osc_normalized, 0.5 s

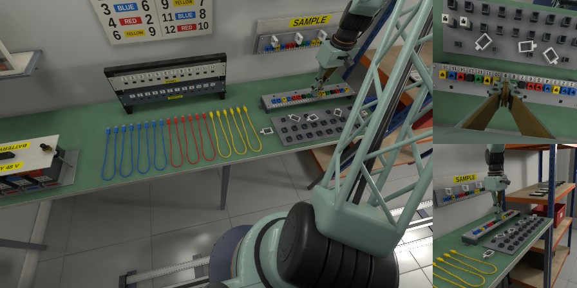R 665 -443 922, 0 0 -100, 0 100 0, 0. Base. Camera 46 196 1579, 53 -12 -84, -22 -98 0

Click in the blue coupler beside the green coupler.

[-0.004, 0.152, 0.150, 0.000, 0.000, 0.000, 1.00, 0.000, 0.000, 0.000]
